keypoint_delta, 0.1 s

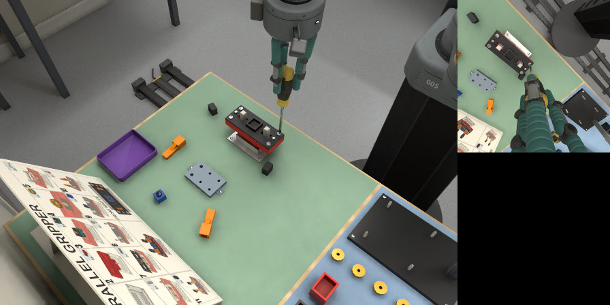R 95 570 572, 0 100 0, 74 0 68, 31. Base. Camera 809, -3 82 57, 100 3 0

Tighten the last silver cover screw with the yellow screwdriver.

R500500500524500493475500505
